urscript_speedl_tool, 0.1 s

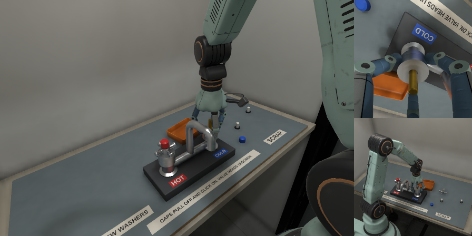R 81 351 493, 0 100 0, -81 0 -59, 44, tips 0 -30 148, 26 15 148, -27 16 148. Base. Camera 456, -4 51 86, 100 8 0

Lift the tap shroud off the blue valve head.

speedl(in_tool([0.000, 0.000, 0.000, 0.00, 0.00, 0.00]), a=5)
rq_move(206)
set_thumb([0.000, 0.074, -0.038])
set_index([-0.094, -0.052, -0.068])
set_middle([0.094, -0.062, -0.066])
set_base([0.000, 0.000, 0.00])
